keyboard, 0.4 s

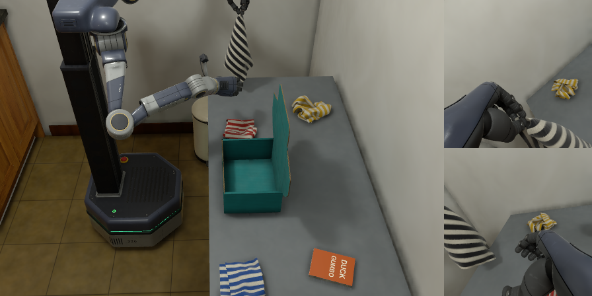R 14 1057 1492, -2 58 82, 100 0 2, 61, tips 15 9 125, 21 85 125, 4 85 125, -13 85 122, -28 88 109. L 70 865 1715, 25 97 -2, -96 25 12, 0, tips 16 -41 123, 21 -55 126, 4 -54 125, -12 -48 122, -28 -51 110. Base. Camera 2044, 0 69 72, 100 0 0

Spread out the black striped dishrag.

-
